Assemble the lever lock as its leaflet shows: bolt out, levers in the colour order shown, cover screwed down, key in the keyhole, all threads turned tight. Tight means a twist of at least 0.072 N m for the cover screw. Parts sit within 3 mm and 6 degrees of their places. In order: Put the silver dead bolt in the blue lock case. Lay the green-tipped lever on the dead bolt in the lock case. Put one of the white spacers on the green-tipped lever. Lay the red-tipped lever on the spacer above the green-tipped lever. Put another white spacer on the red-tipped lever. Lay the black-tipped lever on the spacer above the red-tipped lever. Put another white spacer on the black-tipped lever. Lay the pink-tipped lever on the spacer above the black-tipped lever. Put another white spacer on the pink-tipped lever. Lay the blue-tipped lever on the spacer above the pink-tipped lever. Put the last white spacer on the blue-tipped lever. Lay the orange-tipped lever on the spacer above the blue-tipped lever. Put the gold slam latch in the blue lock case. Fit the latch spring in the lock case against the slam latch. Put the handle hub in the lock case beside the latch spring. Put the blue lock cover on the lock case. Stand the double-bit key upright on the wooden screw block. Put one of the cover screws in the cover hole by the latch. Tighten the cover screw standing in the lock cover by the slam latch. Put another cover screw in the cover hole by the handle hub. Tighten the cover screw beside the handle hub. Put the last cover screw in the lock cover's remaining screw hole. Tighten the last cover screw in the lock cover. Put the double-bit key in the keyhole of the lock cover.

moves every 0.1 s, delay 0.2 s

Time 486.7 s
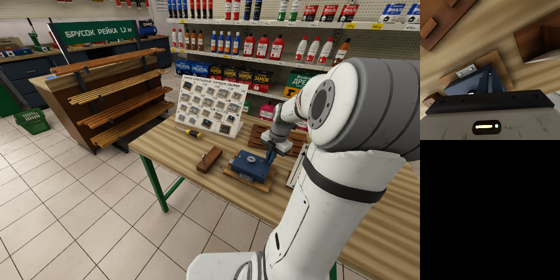C540 R564629360500600499553499415008e543523283

R500499500501551500500
R500499500500551500500
R500499500500551500500
R500499500500551500500
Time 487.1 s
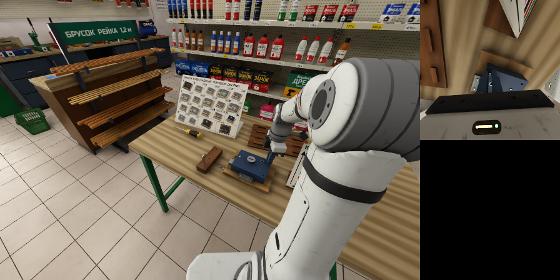C540 R564629360500600499481499402008e543523282

R500499500500551500500
R500499500500551500500
R500499500501551500500
R500499500500547500500
